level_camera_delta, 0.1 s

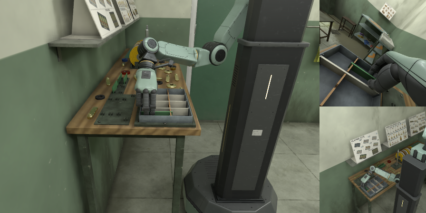R -33 375 748, -2 99 -10, -2 -10 -99, 10, tips 19 42 148, 30 73 150, 8 69 147, -13 50 73. Base. Camera 407, 1 43 90, 100 -2 0

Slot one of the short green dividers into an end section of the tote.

R500501498501500500508t501497501i501499499m500510503r500499506 B500500500
